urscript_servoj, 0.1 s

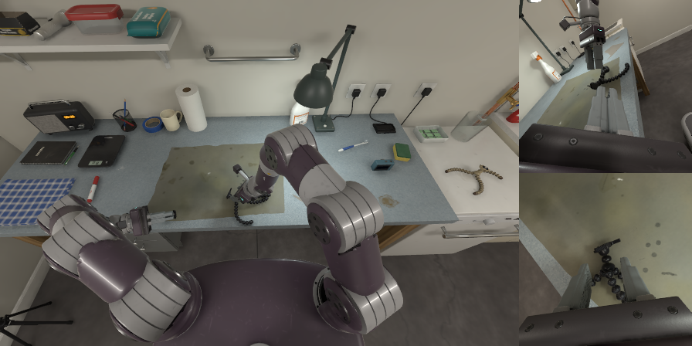R joints -25 42 36 89 132 24 19, 460 77 82, 30 48 -83, 84 -54 -1, 44. L joints 55 72 31 56 -132 -97 154, 357 322 112, 22 -97 -12, -75 -9 -65, 5. Torso joints 900. Camera 15 1 846, 58 -2 -81, -3 -100 0
servoj([-0.4427, 0.7314, 0.6265, 1.5453, 2.2976, 0.4187, 0.3300]) # right
rq_move(136) # right
servoj([0.9553, 1.2560, 0.5478, 0.9798, -2.2988, -1.6863, 2.6873]) # left
rq_move(243) # left
set_torso([0.900])

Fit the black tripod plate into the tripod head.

servoj([-0.4546, 0.7970, 0.6358, 1.4782, 2.3258, 0.4215, 0.3123]) # right
rq_move(143) # right
rq_move(255) # left
